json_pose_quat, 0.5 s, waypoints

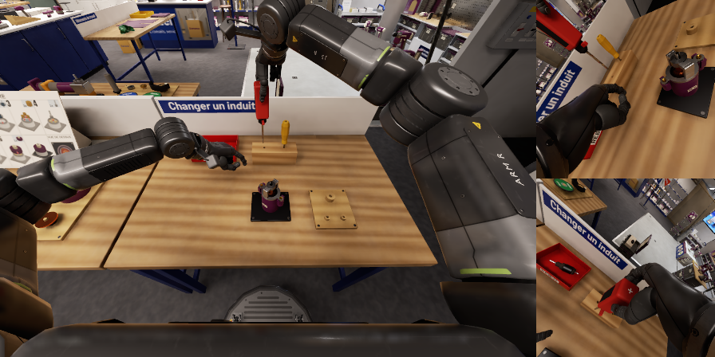R 625 16 318, 0 4 -100, 99 15 1, 36, tips 23 21 124, 23 72 125, 6 72 125, -10 43 56, -22 41 51. L 471 134 126, 0 0 -100, -77 63 0, 0, tips 32 -78 94, 29 -110 121, 5 -40 64, -10 -38 59, -22 -38 54. Base. Head 0 50. Camera 72 1 573, 64 0 -77, 0 -100 0
{"right": {"position": [0.625, 0.016, 0.318], "rotation": [0.013, -0.651, -0.759, -0.015], "gripper": 0.036, "thumb": [0.023, 0.021, 0.124], "index": [0.023, 0.072, 0.125], "middle": [0.006, 0.072, 0.125], "ring": [-0.010, 0.043, 0.056], "little": [-0.022, 0.041, 0.051]}, "left": {"position": [0.471, 0.134, 0.126], "rotation": [0.000, -0.427, 0.904, 0.000], "gripper": 0.000, "thumb": [0.032, -0.078, 0.094], "index": [0.029, -0.110, 0.121], "middle": [0.005, -0.040, 0.064], "ring": [-0.010, -0.038, 0.059], "little": [-0.022, -0.038, 0.054]}, "base": [0.000, 0.000, 0.000], "head": [0.001, 0.872]}

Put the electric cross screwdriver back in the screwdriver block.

{"right": {"position": [0.663, 0.014, 0.269], "rotation": [0.009, -0.693, -0.721, -0.020], "gripper": 0.021, "thumb": [0.024, 0.055, 0.112], "index": [0.022, 0.054, 0.120], "middle": [0.006, 0.055, 0.119], "ring": [-0.011, 0.042, 0.056], "little": [-0.021, 0.041, 0.052]}, "left": {"position": [0.471, 0.133, 0.126], "thumb": [0.033, -0.078, 0.095], "ring": [-0.010, -0.037, 0.060]}}
